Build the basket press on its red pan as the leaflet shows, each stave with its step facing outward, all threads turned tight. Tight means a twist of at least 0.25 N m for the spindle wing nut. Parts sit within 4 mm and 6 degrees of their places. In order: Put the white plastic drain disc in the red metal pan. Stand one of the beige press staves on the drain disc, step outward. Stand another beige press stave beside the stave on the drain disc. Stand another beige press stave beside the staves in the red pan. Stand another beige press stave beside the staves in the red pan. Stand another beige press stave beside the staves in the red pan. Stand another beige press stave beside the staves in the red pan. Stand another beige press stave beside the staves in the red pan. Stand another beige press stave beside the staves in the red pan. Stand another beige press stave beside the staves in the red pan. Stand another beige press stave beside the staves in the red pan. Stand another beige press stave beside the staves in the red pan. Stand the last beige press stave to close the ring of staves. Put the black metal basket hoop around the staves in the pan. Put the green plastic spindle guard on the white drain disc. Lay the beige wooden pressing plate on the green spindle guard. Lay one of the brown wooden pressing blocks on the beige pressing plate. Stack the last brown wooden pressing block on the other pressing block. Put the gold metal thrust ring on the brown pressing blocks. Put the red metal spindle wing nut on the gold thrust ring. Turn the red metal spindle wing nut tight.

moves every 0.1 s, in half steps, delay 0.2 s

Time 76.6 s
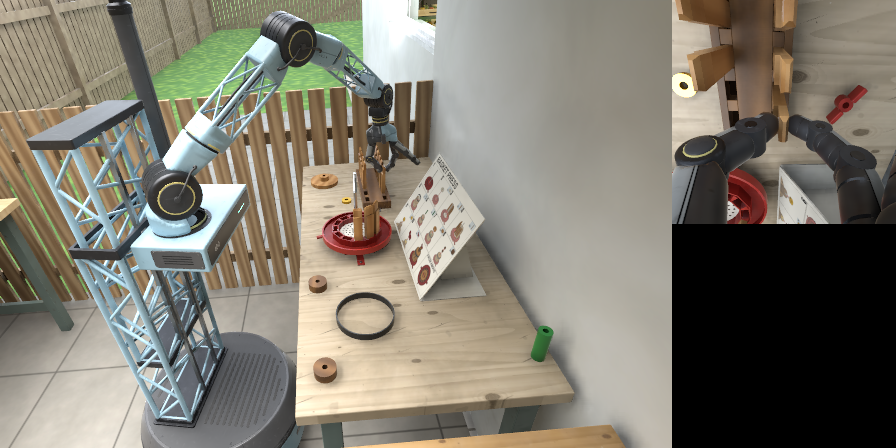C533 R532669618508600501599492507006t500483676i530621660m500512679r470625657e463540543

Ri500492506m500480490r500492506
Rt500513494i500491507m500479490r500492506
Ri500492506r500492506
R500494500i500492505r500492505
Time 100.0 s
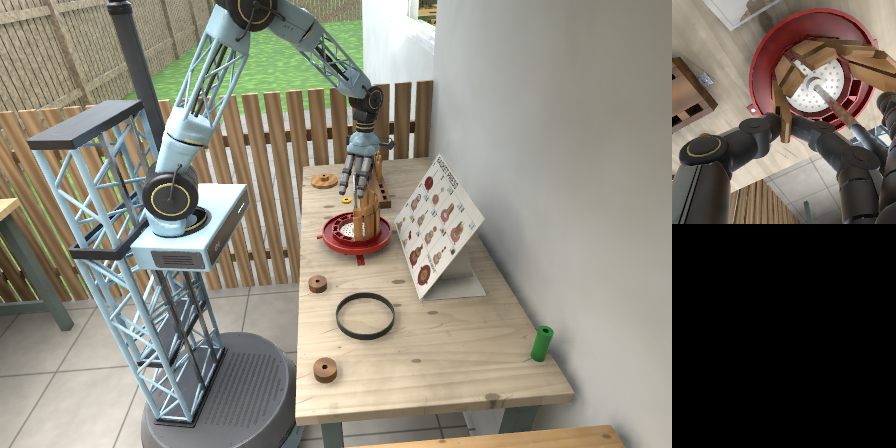C533 R511658564495599491456490411003t500487675i530595676m500513677r470606672e445514515

R500526500
R500516500
hold
R500502498
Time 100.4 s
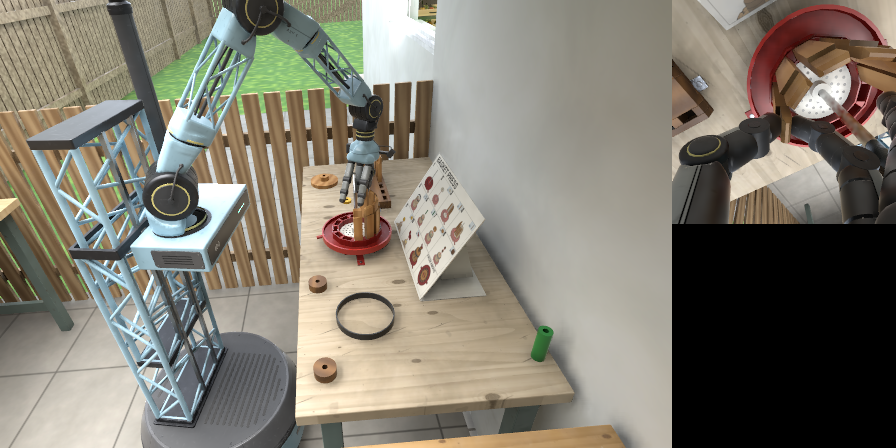C533 R511665564496600491456490411003t500487675i530595676m500514677r470606672e448517517

hold
Rt500510496i500499500m500484494
R500504500t500503499i500499500m500494498
Rt500499500i500501500m500501500
Ri500501500
Rt500499500
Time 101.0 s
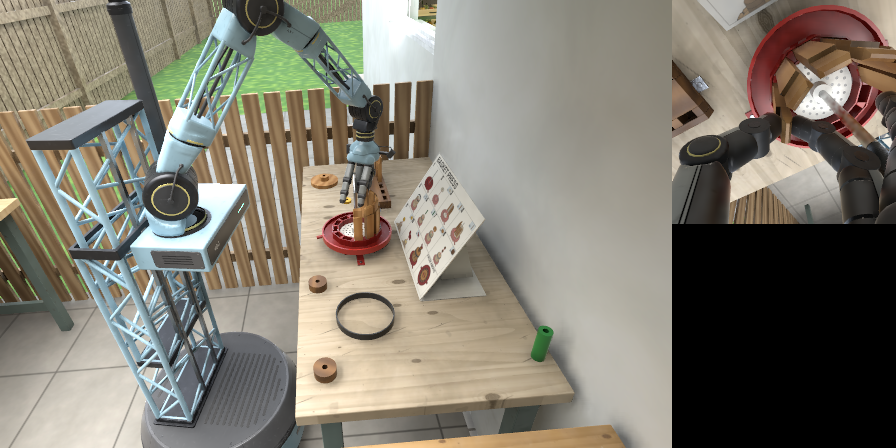C533 R511665564496600491456490411004t500487675i530594676m500514678r470606672e448517517

Rt500499500m500500499
R498492500t500497500m500502500
R500472500t500491500i500509495m500507500r500506496
R500444500t500487500i500517491m500511500r500510493
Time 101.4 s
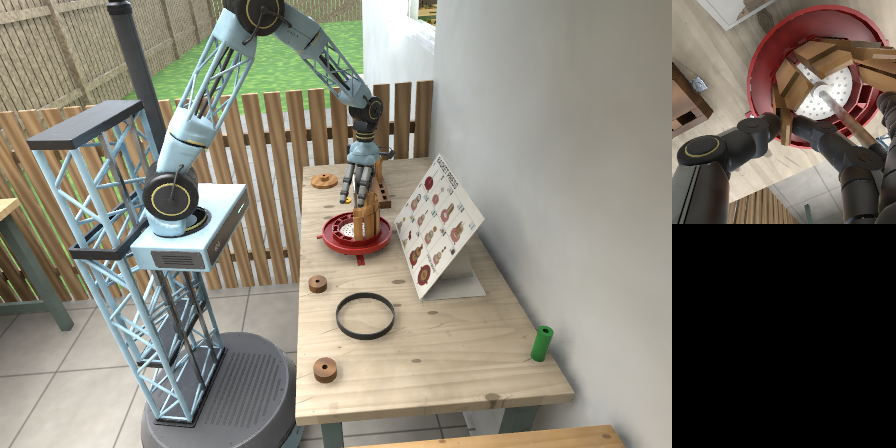C533 R511665564496600491456490411008t500485676i530596676m500516678r470606672e449517517

R500410500t500488500i500517490m500510500r500514490e459468473
R500386502500498500500i500516489m500505500r500512490
R501388520500492500500i500511491r500507494
R501410548500482502500i500511491r500505496
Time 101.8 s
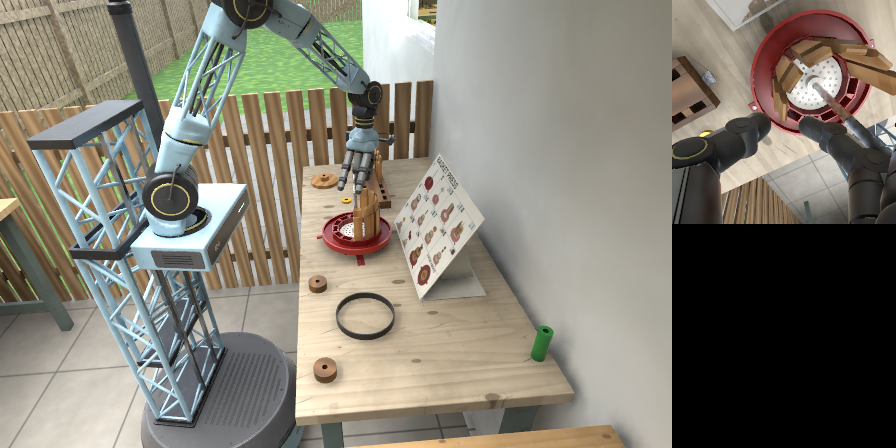C533 R511647564496600491457491410031t500473676i530613666m500526678r470618663e440511512

R504456582500458502500r500507494
R505496602500434502500r500508493
R503518608500424500500i500502498r500505496
R501522608500422500500e547536537
